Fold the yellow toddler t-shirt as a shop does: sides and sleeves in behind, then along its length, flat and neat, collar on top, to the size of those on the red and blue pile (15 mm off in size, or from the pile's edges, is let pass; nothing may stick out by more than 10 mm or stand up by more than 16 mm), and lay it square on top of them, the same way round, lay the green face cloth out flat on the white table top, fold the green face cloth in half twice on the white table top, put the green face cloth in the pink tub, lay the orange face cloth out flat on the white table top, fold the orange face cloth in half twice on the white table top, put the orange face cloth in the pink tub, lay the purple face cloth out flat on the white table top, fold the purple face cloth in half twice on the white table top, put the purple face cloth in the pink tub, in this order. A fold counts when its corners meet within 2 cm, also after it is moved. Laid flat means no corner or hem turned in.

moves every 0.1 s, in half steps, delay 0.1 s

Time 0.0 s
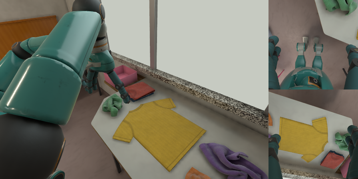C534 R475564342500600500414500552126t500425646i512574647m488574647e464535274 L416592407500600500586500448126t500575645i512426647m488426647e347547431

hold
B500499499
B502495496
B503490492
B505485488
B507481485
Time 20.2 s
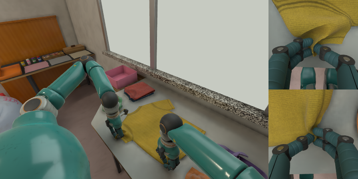C534 R523645325500600500564500423000t500494642i512507645m488506644e550575256 L468645363500600500564500423000t500508643i512492645m488493645e430570424

R502484500 L505476503i500516493e492478498
R502484502 L505474503
R502482502 L507472505
R502482502497500504500 L509472508500500502500t500481490m500514493
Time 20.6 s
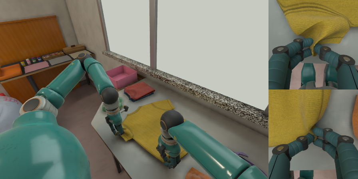C534 R524641325500600500564500423000t500494642i512507645m488506644e550574255 L469639363500600500564500423000t500508643i512492645m488493645e428566424

R505484505495500507500 L511474508497500504500
R507484507492500509500 L512472511495500505500
R509484508492500509500e499490514 L514470513495500505500
R511484508492500509500 L518470514495500507500
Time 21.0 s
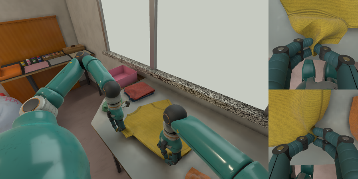C534 R525637326496600496564500423000t500494642i512507645m488506644e550573257 L471633365498600498564500423000t500508643i512492645m488493645e427564424

R510486510492500509500 L519472516495500507500
R512488511492500509500 L521474516495500507500
R512488511494500511500 L523476519495500507500
R510490510494500511500 L523480519495500507500
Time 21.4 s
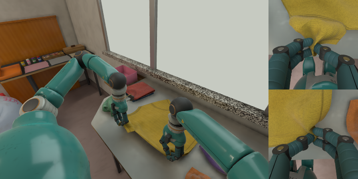C534 R527634328489599490564500423000t500494642i512507645m488506644e550572261 L475627369493600494564500423000t500508643i512492645m488493645e426563424

R510494510492500509500 L523484519495500507500
R511494508492500509500 L522486521494500509500
R511494508492500509500 L524488521492500509500
R512494511492500509500 L525488519493500507500e511498494
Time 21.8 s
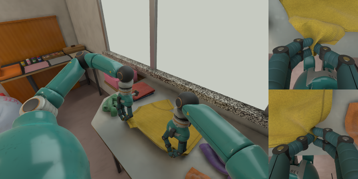C534 R529632330481597485564500423000t500494642i512507645m488506644e550573265 L480623373487598489564500423000t500508643i512492645m488493645e428564423

R510496510492498509500 L524488521495500507500
R511496508494500509500 L524490521495500507500
R511498508494500509500 L525494519495500507500
R511498508495500507500 L525494519495500507500
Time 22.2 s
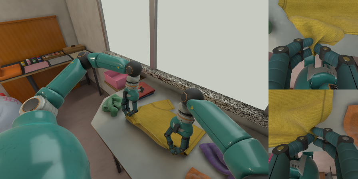C534 R531631332475595479564500423000t500494642i512507645m488506644e550573269 L485621378481597484564500423000t500508643i512492645m488493645e431564422

R509498508495500507500 L521496518495500507500
R509498508495500505500 L519498518497500505500
R509500506495500505500 L519498516497500505500
R507500505495500505500 L518498514497500505500
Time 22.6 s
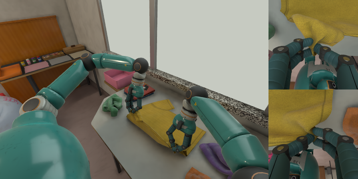C534 R533631334470592475564500423000t500494642i512507645m488506644e550575273 L490620382476595480564500423000t500508643i512492645m488493645e435566421

R505500505 L513500509
L505500505
hold
hold
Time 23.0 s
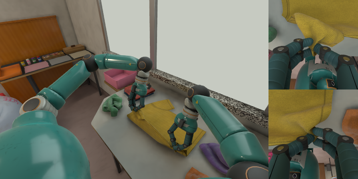C534 R534631335468591473564500423000t500494642i512507645m488506644e550575275 L492619384474594479564500423000t500508643i512492645m488493645e437567419

hold
R502500502500500502500 L507502505498500502500
R505500503497500505500 L514502511
R507502505495500505500 L517506516497500504500
R509504506495500505500 L519508516497500504500
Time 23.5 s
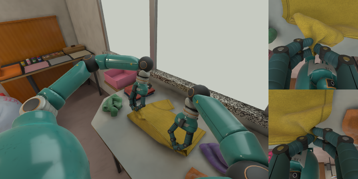C534 R535631335466590472564500423000t500494642i512507645m488506644e550576276 L494620385473594478564500423000t500508643i512492645m488493645e438568419

R509504508497500505500 L521508518497500504500
R509504508495500507500 L523510519497500504500
R509506508495500507500 L525512519495500505500
R509508508495500507500 L525514519495500505500
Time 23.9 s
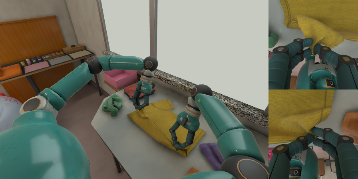C534 R536631337462587469564500423000t500494642i512507645m488506644e550577280 L498621389470592475564500423000t500508643i512492645m488493645e443570417

R509508508495498507500e495504524 L523516519497500505500
R509508508495498507500e493498523 L523518519497500504500
R507508507495500507500e494500521 L521520518497500504500
R509510508495500507500e493500525 L521520516
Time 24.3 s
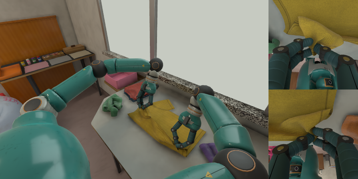C534 R538633338458584465564500423000t500494642i512507645m488506644e549578285 L503625393467590472564500423000t500508643i512492645m488493645e448574413

R509512508495500507500e493502527 L519522516500500502500
R507512507495500507500e493504527 L517524516
R505514505495500507500e493508523 L516526513
R505514505495500505500e494510521 L514528511498500502500
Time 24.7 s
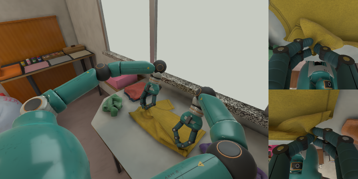C534 R540635340453579461564500423000t500494642i512507645m488506644e547579291 L507629397465589471564500423000t500508643i512492645m488493645e453577409

R505514505495500505500e493510523 L513526509
R505514505495500505500 L511524508
R504512503495500503500 L509520508
R504510503497500504500 L507518507
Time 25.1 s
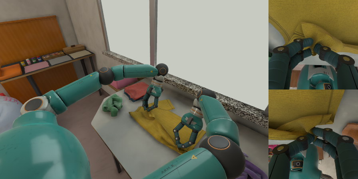C534 R541638341450576458564500423000t500494642i512507645m488506644e545581295 L510635399464589470564500423000t500508643i512492645m488493645e457582406

Re496498509 L504512503500500502500
R500502500
L500498500500500500500
L500498500
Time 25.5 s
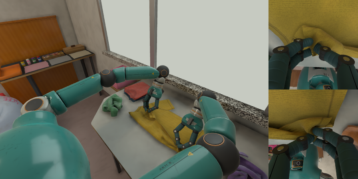C534 R541639341448574457564500423000t500494642i512507645m488506644e545582297 L511638400464588470564500423000t500508643i512492645m488493645e459583404

L500498500
R498494498503500496500 L495488495500500498500
R497488495505500495500 L489476492
R495484495505500493500 L484468489503500496500
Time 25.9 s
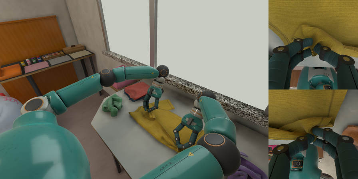C534 R541639341449575458564500423000t500494642i512507645m488506644e545581296 L510637399464588470564500423000t500508643i512492645m488493645e458583406

R493484495506500491500 L483468484503500496500
R491482494508500491500 L479466484503500496500
R491482492508500489500 L475466481503500496500e471466523
R490484490508500489500 L474468478505500495500
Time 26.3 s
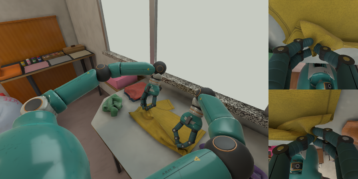C534 R540636340454580462564500423000t500494642i512507645m488506644e546577291 L507630396467590472564500423000t500508643i512492645m488493645e452577411

R488486489511500488500 L471474474505500495500
R486490487511500488500 L465478471505500493500
R485488485509500487500 L460478467506498491500
R481490484509502487500 L456480465506498491500
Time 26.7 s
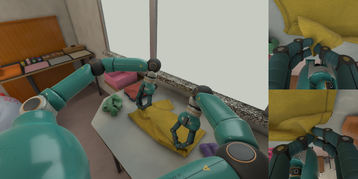C534 R537633338462587468564500423000t500494642i512507645m488506644e548571283 L500624391471593476564500423000t500508643i512492645m488493645e444571416

R481492484511502488500 L454484462508500491500
R483496484511500486500 L455490460508500489500
R481498484511500486500 L455496460508500489500
R479502484511500486500 L453506460508500489500
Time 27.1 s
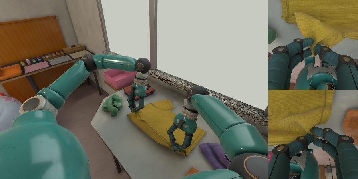C534 R534631334471592475564500423000t500494642i512507645m488506644e548567274 L491620382478596482564500423000t500508643i512492645m488493645e435566421

R481504482511500486500 L455516460509500487500e470482508
R481508482511500488500 L456524463511500488500e474486507
R481510484511500488500 L456528465510500490500
R483512484511500488500 L460530467508500489500
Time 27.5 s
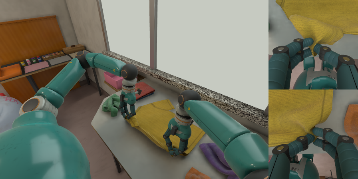C534 R529633331481597483564500423000t500494642i512507645m488506644e548566266 L481624374487599489564500423000t500508643i512492645m488493645e428563423

R485512485511500488500 L465530471506500489500
R484514487511500488500 L469532473505500493500
R486516489508500489500 L472534476505500495500
R488520487506500491500e499498485 L476536479503500495500
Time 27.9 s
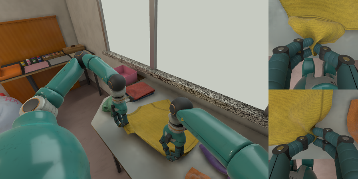C534 R526635328490599492564500423000t500494642i512507645m488506644e548565260 L473630367495600495564500423000t500508643i512492645m488493645e426563424

R490522488505500493500e498498487 L477536481503500496500
R489522492505500493500 L481536484503500496500
R491524492505500493500 L482534486503500496500
R493522493505500493500 L486532489503500496500
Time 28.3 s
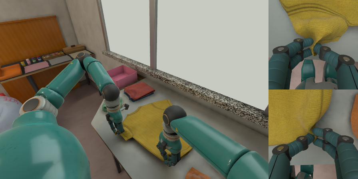C534 R524640326496600496564500423000t500494642i512507645m488506644e548565258 L469638363498600498564500423000t500508643i512492645m488493645e428566424

R493518493505500495500 L489526492e509504498
R495510495 L493516495
R498504500
hold
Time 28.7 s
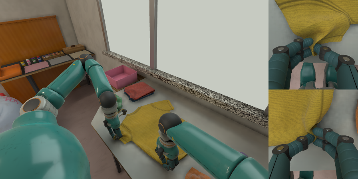C534 R522643324500600500564500423000t500494642i512507645m488506644e548566256 L466644361500600499564500423000t500508643i512492645m488493645e430567423

L500500500500500498500
hold
hold
Rt500516491
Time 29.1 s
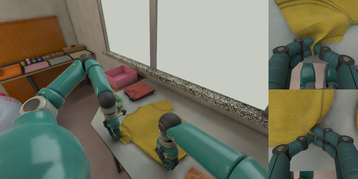C534 R522644324500600500564500423000t500494642i512507645m488506644e548566256 L466644361500600499564499423000t500508643i512492645m488493645e430567423

Rt500511495i500490496m500491497 Lt500486493i500511495m500510496
Rt500499500i500500499m500501500 Lt500498499i500501499m500500499
Rt500492503i500506502m500507502 Lt500506502i500494501m500494502
Rt500490503i500508502m500508502 Lt500508502i500493501m500493502
Rt500490503i500508502m500508502 Lt500508502i500493501m500493502
Ri500506501m500506501 Lt500506501i500495501m500494501
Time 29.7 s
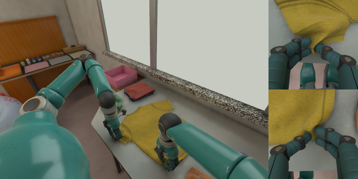C534 R522644324500600500564500423009t500486645i512512646m488512646e548566256 L466644361500600499564499423009t500514645i512487646m488488646e430567423

Lm500496500
Ri500502500 Li500498500
Rt500499500
Rt500497500i500503500m500503500 Lt500503500i500496500m500497500
Ri500503500m500503500 L500498500m500497500
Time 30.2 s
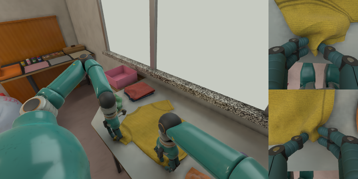C534 R522644324500600500564500423018t500482646i512517647m488517647e548566256 L466644361500600499564499423018t500518646i512483647m488483647e430567423

Rm500503500
hold
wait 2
Rt500497500i500503500m500503500 Lt500504500i500497500m500497500
Rt500496500
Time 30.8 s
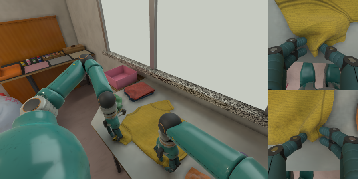C534 R522644324500600500564500423023t500480646i512520647m488520647e548566256 L466644361500600499564499423024t500521646i512480647m488480647e430567423

R500498500i500503500
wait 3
Rt500498500i500502500m500502500 Lt500502500i500498500m500498500
hold
L500498500m500498500
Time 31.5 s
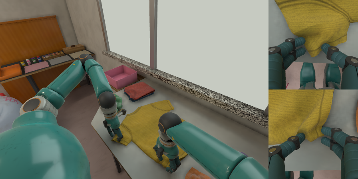C534 R522643324500600500564500423032t500475646i512524647m488523647e548566256 L466644361500600499564499423032t500525646i512476647m488477647e430567423

hold
hold
R500496500 L502498500
R500494500 L502494498
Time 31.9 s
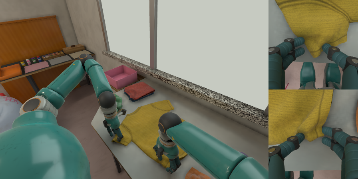C534 R522643324500600500564500423034t500474646i512525647m488525647e548566256 L466643361500600499564499423034t500526646i512475647m488475647e430567423

R500490500 L503490496
R500490500 L503490496
R500488500 L503490496
R500488500 L503488496
